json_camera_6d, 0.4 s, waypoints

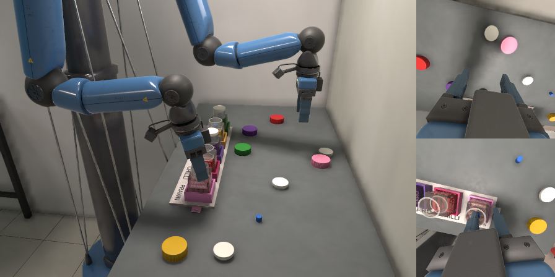R -20 82 821, 22 84 49, 24 44 -87, 34. L 297 -79 1021, 2 89 46, -16 45 -88, 72. Base. Camera 541, -2 -89 -45
{"right": {"position": [-0.020, 0.082, 0.821], "rotation": [0.945, -0.310, 0.103, 0.239, 0.441, -0.865], "gripper": 0.034}, "left": {"position": [0.297, -0.079, 1.021], "rotation": [0.986, 0.053, -0.158, -0.164, 0.453, -0.876], "gripper": 0.072}, "base": [0.000, 0.000, 0.000]}

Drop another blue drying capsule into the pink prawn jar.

{"right": {"position": [-0.016, 0.082, 0.823], "rotation": [0.945, -0.310, 0.102, 0.238, 0.442, -0.865], "gripper": 0.034}, "left": {"position": [0.297, -0.079, 1.021], "rotation": [0.986, 0.052, -0.158, -0.165, 0.452, -0.877], "gripper": 0.072}, "base": [0.000, 0.000, -0.001]}
